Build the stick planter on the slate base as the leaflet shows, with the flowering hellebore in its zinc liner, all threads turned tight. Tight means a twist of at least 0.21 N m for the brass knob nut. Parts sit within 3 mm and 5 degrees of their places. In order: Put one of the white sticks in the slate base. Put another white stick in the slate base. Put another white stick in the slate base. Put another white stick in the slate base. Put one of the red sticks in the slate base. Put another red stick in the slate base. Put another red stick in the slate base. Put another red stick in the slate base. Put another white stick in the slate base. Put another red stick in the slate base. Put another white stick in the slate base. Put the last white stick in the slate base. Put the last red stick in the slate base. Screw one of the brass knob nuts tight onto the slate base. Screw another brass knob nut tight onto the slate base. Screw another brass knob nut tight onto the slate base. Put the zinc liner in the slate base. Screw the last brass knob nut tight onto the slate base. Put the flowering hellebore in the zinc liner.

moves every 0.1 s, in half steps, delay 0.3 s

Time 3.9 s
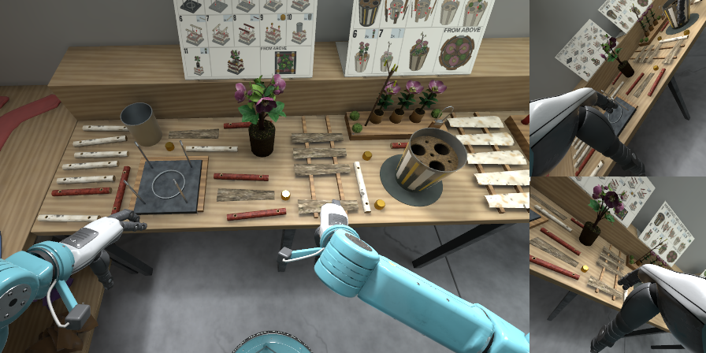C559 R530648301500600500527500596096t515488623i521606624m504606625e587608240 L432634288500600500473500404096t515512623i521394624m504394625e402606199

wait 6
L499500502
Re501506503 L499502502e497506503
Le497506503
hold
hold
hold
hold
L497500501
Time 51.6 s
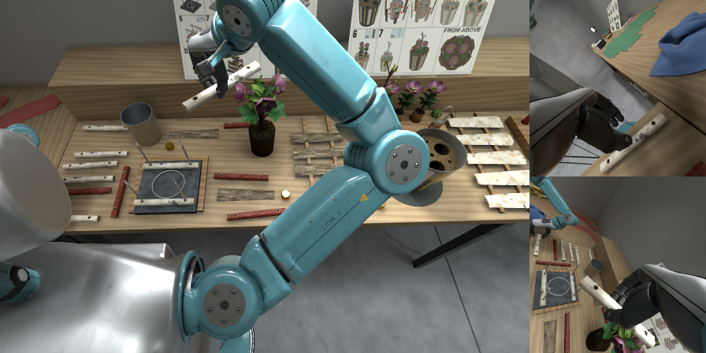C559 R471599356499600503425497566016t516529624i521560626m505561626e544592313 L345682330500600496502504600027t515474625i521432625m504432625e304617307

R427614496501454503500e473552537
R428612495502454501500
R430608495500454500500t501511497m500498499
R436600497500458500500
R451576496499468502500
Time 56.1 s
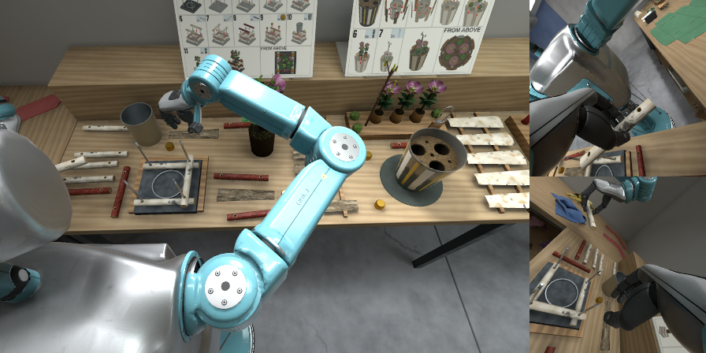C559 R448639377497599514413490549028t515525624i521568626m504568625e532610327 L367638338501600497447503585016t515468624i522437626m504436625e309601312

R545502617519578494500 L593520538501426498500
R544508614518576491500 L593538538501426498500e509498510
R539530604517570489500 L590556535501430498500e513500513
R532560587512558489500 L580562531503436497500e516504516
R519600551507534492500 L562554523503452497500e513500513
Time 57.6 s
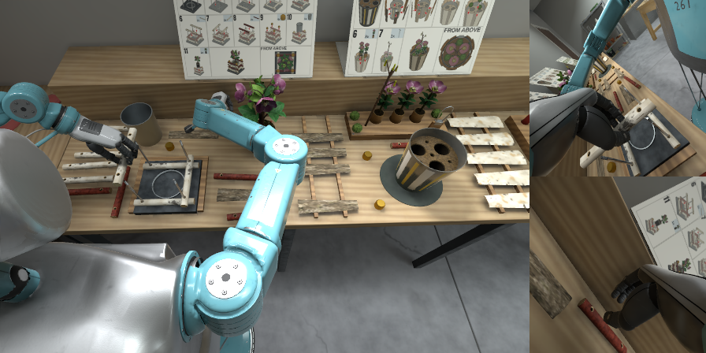C559 R466680420528593526490476597028t515525624i521568626m504568625e510628336 L405651353505600500400505496016t515468624i522437626m504436625e317599320

L500502500502500501500
L502512501504498501500
L502522501
L500526500502500501500
L499528502
L500534500
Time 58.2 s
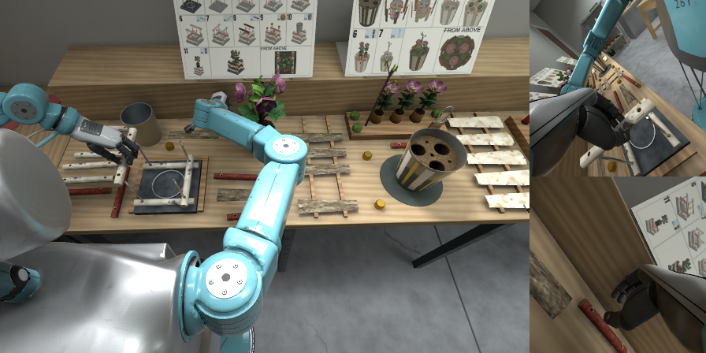C559 R466680420527593526490476597028t515525624i521568626m504568625e510628336 L406652353504600502400504496016t515468624i522437626m504436625e317600320

L500544500
L500562500
L499580502
L500588500
L500584500t501493498i499505499m500503499
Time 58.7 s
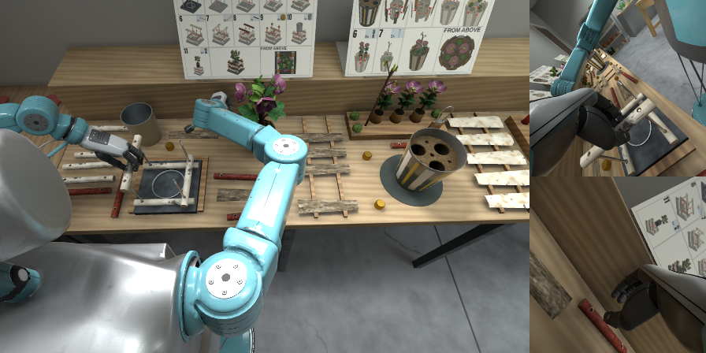C559 R466680420527593526490476597028t515525624i521568626m504568625e510628336 L405661353504600502400504496016t515468624i522437626m504436625e317603321

L500572500500500500500t500498500i500501500m500501500
L500552500t500501500i500499500m500499500
L500528500t500501500i500499500m500498500
Lt500502500i500498500m500498500
Lt500502500i500497500m500497500
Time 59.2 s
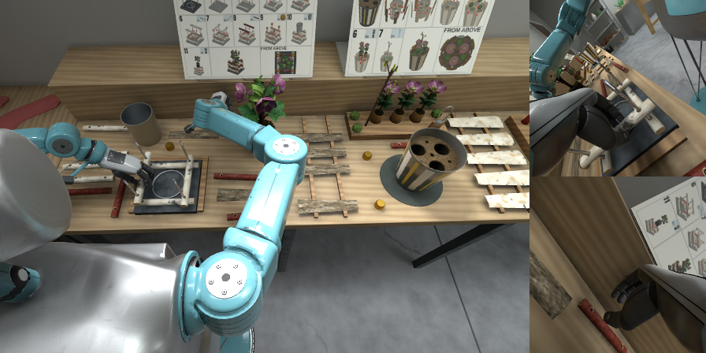C559 R466680420527593526490476597028t515525624i521568626m504568625e510628336 L405683353504600502400504496018t515469625i521436626m504436626e319616323

Lt500505500i500496500m500496500
Lm500498500
hold
R500506500 L500494500t500501500i500500499
R499524504 L498474499
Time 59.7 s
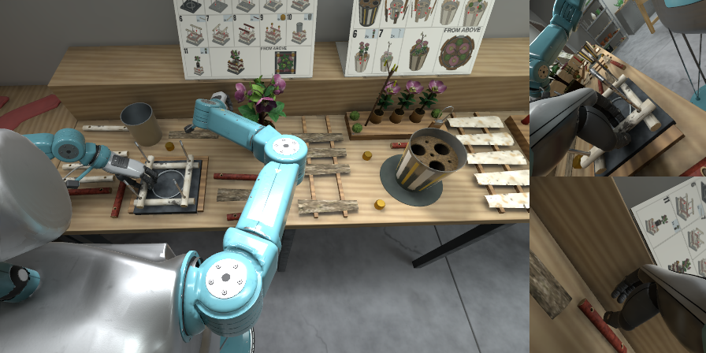C559 R466680420527593526490476597028t515525624i521568626m504568625e510628336 L406686353504600502400504496024t515472625i522433626m504432626e319617323

R497542508502498501500 L494456500500504500500i500501500
R497548508 L477460501499518502500
R499546504t500504500i500494500m500496500 L463476498497530501500
R497538501t500505500i500493500m500495500 L454492497498534499500
R500530500t500505500i500493499m500495500 L452500498500536500500
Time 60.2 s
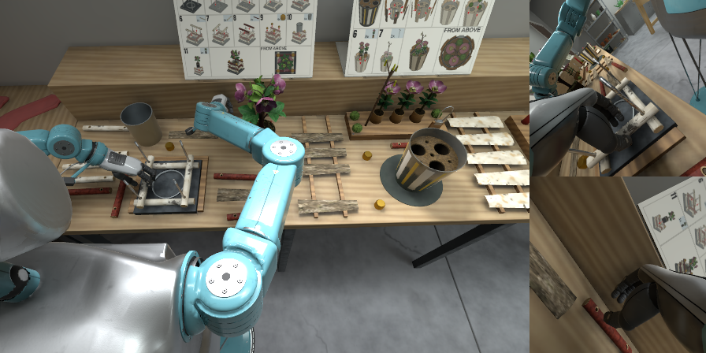C559 R466685421527593526490476596028t515525624i521568626m504568625e508631336 L405681353504600502400504497028t515475625i522432625m504432626e318614322

R500518500t500505500i500492499m500495500 L454504499500536500500e497504497
Rt500504500i500493500m500495500 L454504497498536499500
Rt501500500i500499500m500495500 L454504499500536500500
R501502496501498498500m500494500 L452504498499536502500
R505504480499492497500m500494500 L454504499499536502500
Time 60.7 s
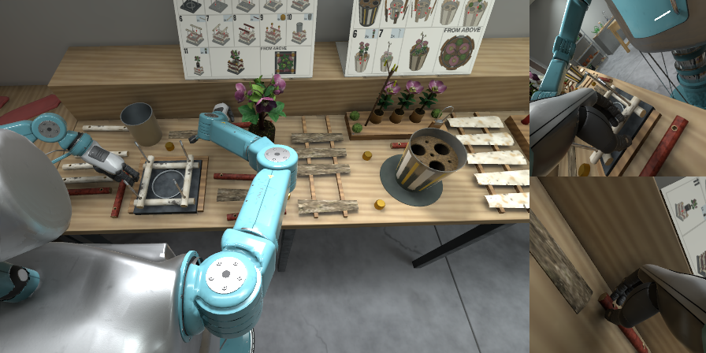C559 R466694422527593527490475596016t515530625i521560626m505562626e506635335 L392678353504600500405504531028t515475625i521433626m504432626e315616319

R510502465498486499500t500505499i500494499m500500499e546492488 L454504497499538502500
R514502454500482500500t501510498i500492498m500499498e559492482 L454504497499536502500
R511502449500480500500t501515496i499489497m500498498e561494476 L454504497499536502500
R504504444497478501500m500496498 L454504499499536502500
R497504446497476501500 L454504499499536502500
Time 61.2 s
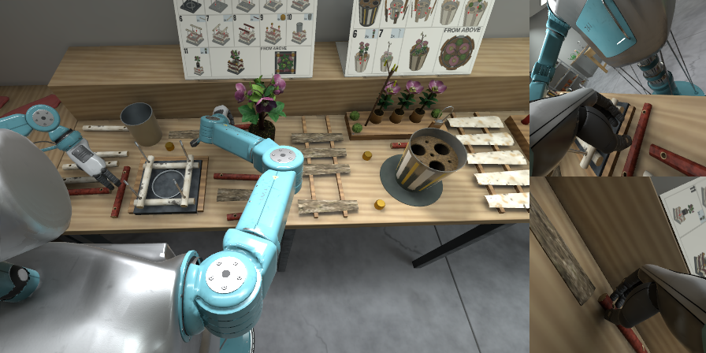C559 R467693417526592529482475595014t515530625i521559626m504558626e514634333 L379679352504600499421504561028t515475625i521433626m504432626e315618319

R485506451498478499500t502504499i500493498m500497499 L454506499499536502500
R471506456498482499500 L454504499499536502500
R459506465t503504499 L454504499499536502500e506492506
R453506471498496499500 L454504499500536500500
R450506473 L454504497499536502500
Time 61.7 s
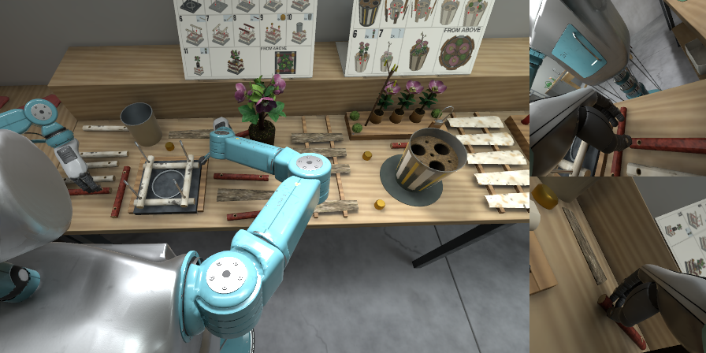C559 R465693404520592534464475590009t513534624i521559626m504558625e524634328 L367680351503600497445504584028t515475625i521433626m504432626e316618320

R451506475e475508511 L453504497499536502500
R457506477499500502500e475506511 L454504499499536502500
R466506482t503504499i499496498m500499499 L456504500499532502500
R480506489t501501500i500499500m500499500 L466504499500526500500
Rt500499500i500501500m500501500 L477502499500518500500
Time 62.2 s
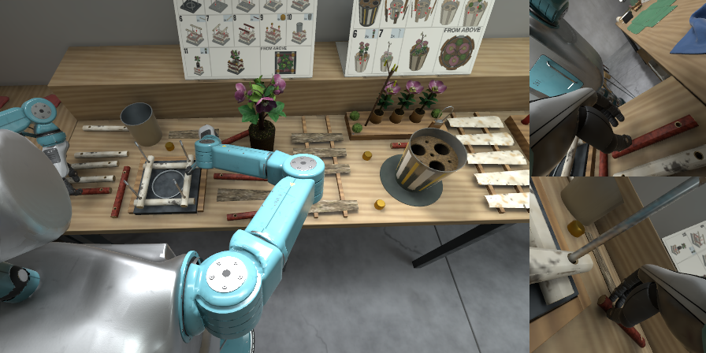C559 R454693398519592534461475589009t513533624i522558626m504557625e519636330 L355681351501600496473504596028t515475625i521433626m504432626e316617320

Rt500498500i500501500m500501500 L487502500499510502500
Rt501497500i500502500m500502500
Rt501497500i500502500m500503500
Rt501494500i500508499m500508500
Rt502493500i500510499m500510500
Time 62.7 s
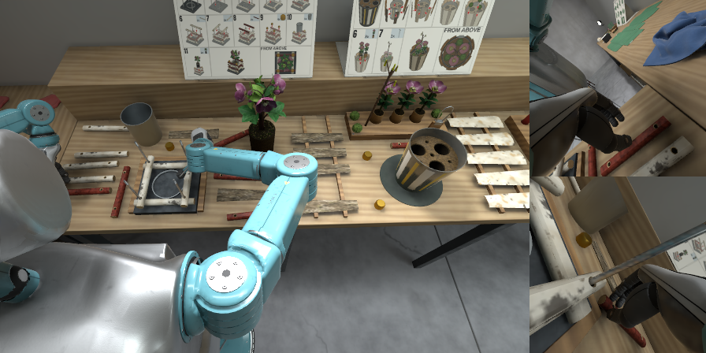C559 R450693395518592534461475589012t512532624i522560626m504558625e517636331 L347682350500600496494504600028t515475625i521433626m504432626e316617320

Rt502496500i500507499
Rt501500500i500502500m500503500
Ri500499500m500499500
R500494500 L500504500
R501478498 L501522503
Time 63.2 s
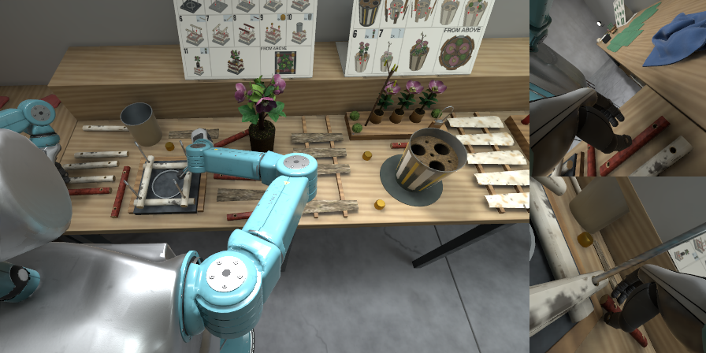C559 R450694395518592534461475589030t515524624i522570625m504569625e517637331 L347682351500600496494504600028t515475625i521433626m504432626e316617320

R507458492497504501500i500499500 L503540505503500499500
R527446471489512507500t501500500 L503548505
R548446446483522513500 L501546504t501495500i500504500m500504500e512516508
R564464429479530518500e563476469 L501540503t501493500i500506500m500506500
R574486419476534519500e569486458 L502530501i500506500m500506500
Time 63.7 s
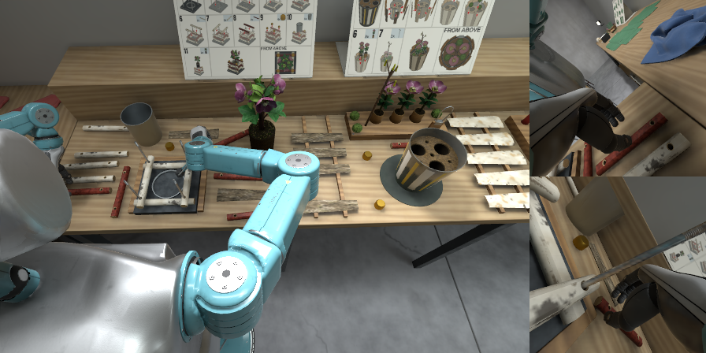C559 R451688394518593532464476590027t515526624i521568625m504568625e521633330 L347687351500600496494504600028t515475625i521433626m504432626e318620321

R574496418478534522500e569492447 L500518500t500500499i500506500m500506500
R566500423480532521500e563494445 Li500501499m500506499
R551500443486524516500 Lt500496499i499503499m500501499
R532504462490514511500 Lt501490498i499504498m500500499
R515502482494508504500 Lt501486497i499506498m500501499
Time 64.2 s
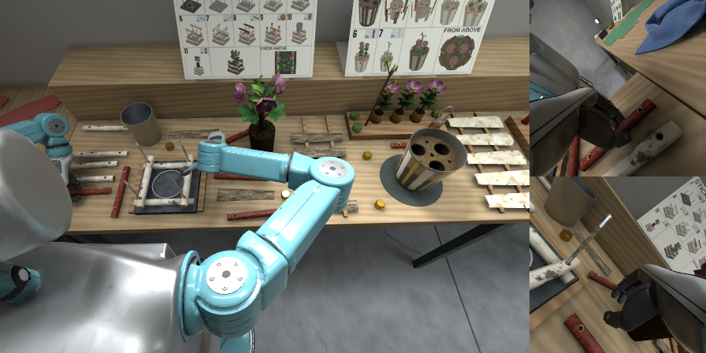C559 R468681373506599511493490599027t515526624i521568625m504568625e538629318 L348695352500600497494503600018t515471625i522438626m504438626e320622322

Lt501486497i500507498m500503499
hold
Lt501488497
Lm501504498
Li499508498
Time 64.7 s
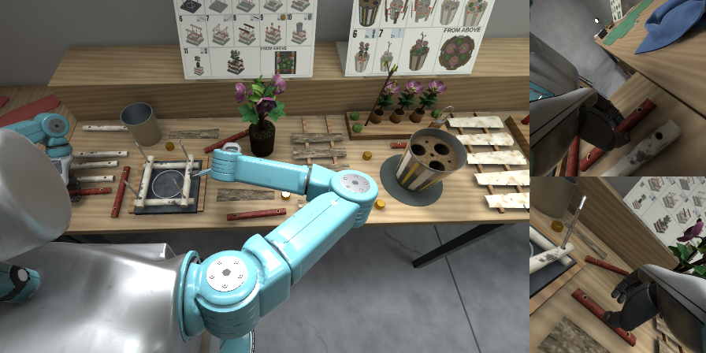C559 R474681366500600505503495600027t515526624i521568625m504568625e542629314 L348695352500600497494503600016t515469624i521438625m504438626e320622322

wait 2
L501480498
L507454498
L525424496
L540402495
R502500501 L549392493498502499500e504452508
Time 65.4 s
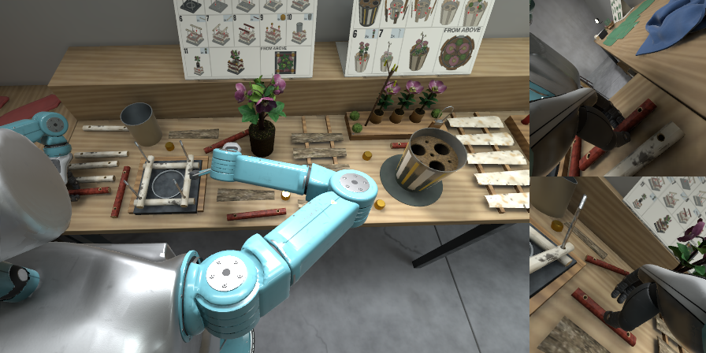C559 R474682366500600504503496600027t515526624i521568625m504568625e542629314 L348692352500600497494503600016t515469624i521438626m505438625e319622322

L553390493e513434513
L556390491e519420513
L558392492e525426513
L569408490498502499500e536446519
L585430487e545462524
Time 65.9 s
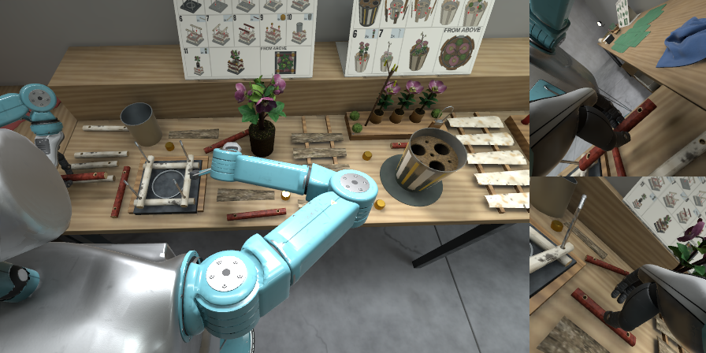C559 R474681366500600504503496600027t515526624i521568625m504568625e542629314 L360665350500600497495503600016t515469624i521438626m505438625e319610323

L603460484e556478529
L615486484500502500500e570492536
L622502482e580500538
L622510482499502497500e584500533
L618514483e587508530
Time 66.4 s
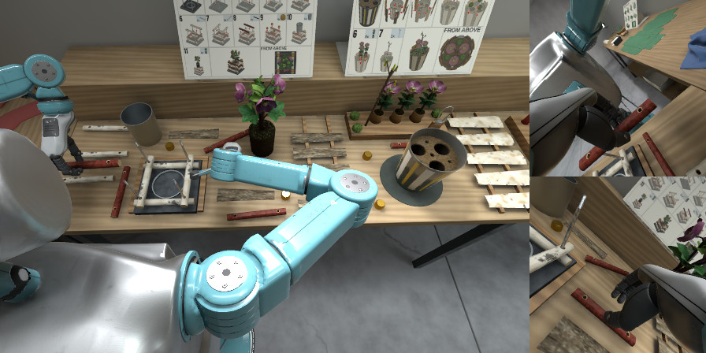C559 R474681366500600504503496600027t515526624i521568625m504568625e542629314 L382647347500600496496504600016t515469624i521438626m505438625e330596328

L606516485501502498500e581518523
L582516488
L553512493
L527506496
hold
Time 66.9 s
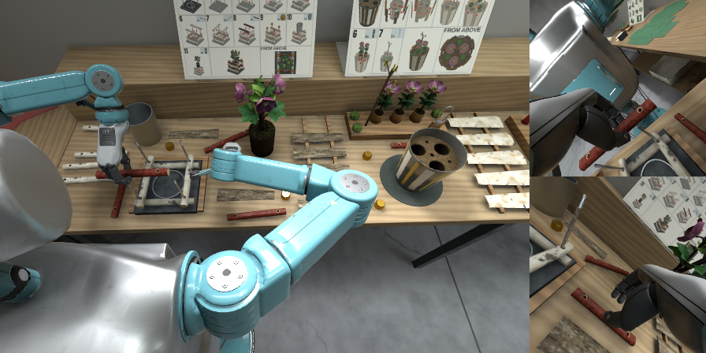C559 R474682366500600504503496600027t515526624i521568625m504568625e542629314 L414650342500600496499504600016t515469624i521438626m505438625e356598338

hold
hold
hold
R499512502 L500504500
R501532504 L501514503502500501500
R502546507499502502500 L501522503501500503500
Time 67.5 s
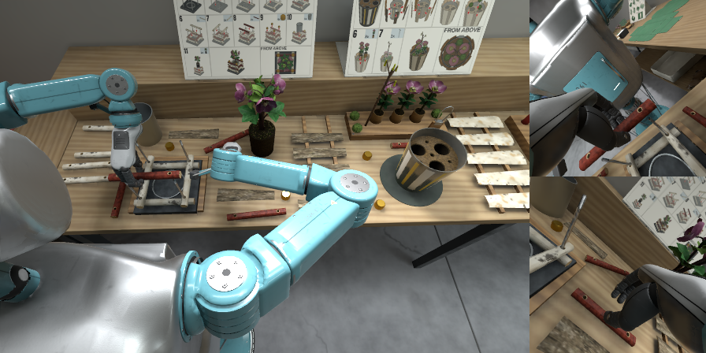C559 R474681366500600504503496600027t515526624i521568625m504568625e542629314 L418651341501600496498504600016t515469624i521438626m505438625e358599338

R502548507 L499524502
R501544503t500503500i500495500m500496500 L500524500
R500538500 L500528500
R500526500t500503500i500495500m500496500 L500540500
R500512500t500503500i500495500m500496500 L500560500
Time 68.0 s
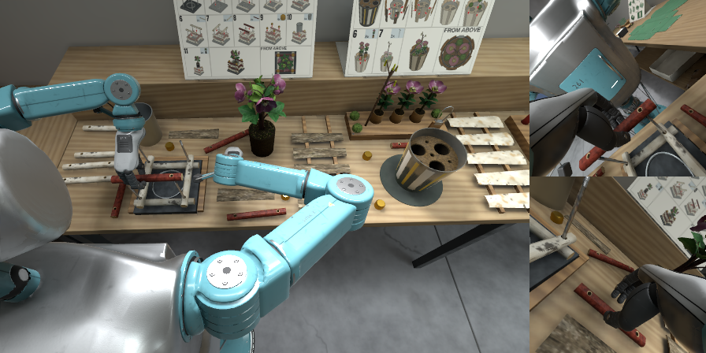C559 R474690367500600504504496600027t515526624i521568625m504568625e541633314 L418655342500600497498503600016t515469624i521438626m505438625e359601338

Rt500503500i500495500m500496500 L500574500
Rt500498500i499500500m500495500 L502580501
Rt500501500i499498499m500500499 L500572500t500494499i500504499m500502500
R500500500t500505499i499496498m500499499 L500556500t500499500i500499500m500500501
Rt501510498i500493498m500498499 L500536500t500501500m500499500
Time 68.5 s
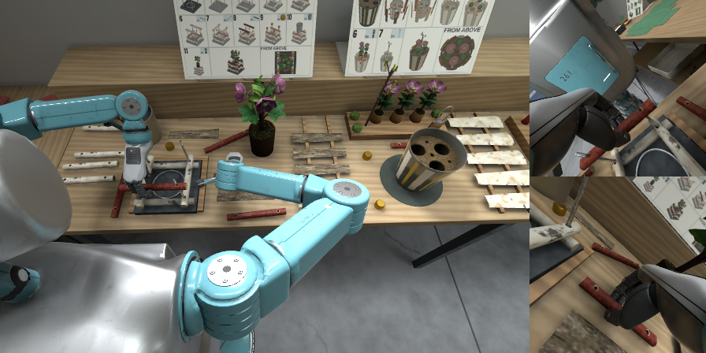C559 R474695368500600504504496600018t515529624i522561626m504562625e541635313 L418670342500600497498503600016t515469625i521438626m505438625e360612339

Rt501510497i500493498 Lt500501500i500498500m500498500
Rt501510497i500493498m500497499 L500502500t500502500i500498500m500498499
Rt501510498 Lt500503500i500497500m500497500
Lt500504500i500495500m500496500
hold
